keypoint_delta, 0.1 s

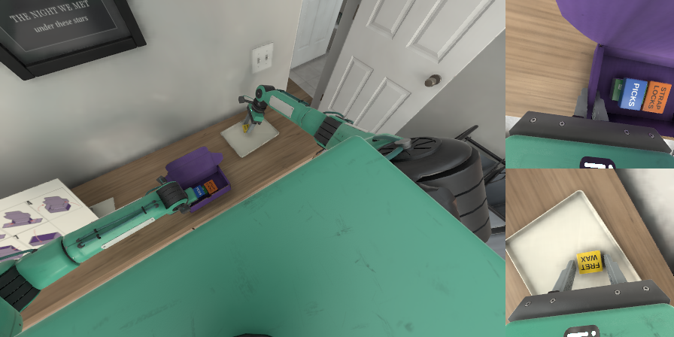R -28 741 664, -41 91 -10, -25 0 97, 53. L -274 743 243, -13 97 20, 83 0 55, 9. Base. Camera 767, 0 87 49, 100 0 0

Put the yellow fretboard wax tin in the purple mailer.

R500502500499500505501500496 L498504501496501491511501500 B500500500
